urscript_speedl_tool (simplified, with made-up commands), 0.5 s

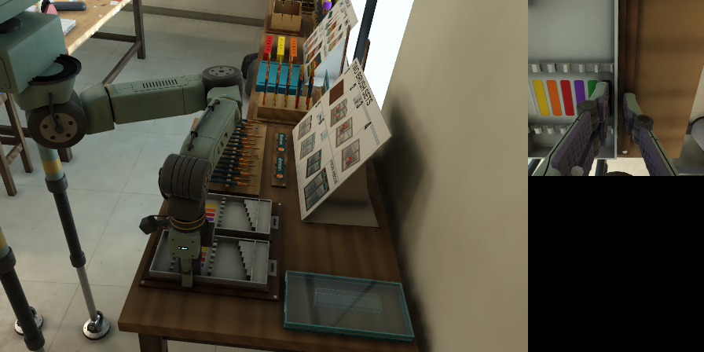R -84 685 555, 0 100 0, -6 0 -100, 16. Base. Camera 1517, 6 61 79, 100 -10 0

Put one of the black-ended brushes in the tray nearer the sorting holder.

speedl(in_tool([0.000, -0.056, -0.068, 0.00, 0.00, 0.00]), a=5)
rq_move(232)
set_base([0.000, 0.000, 0.000])
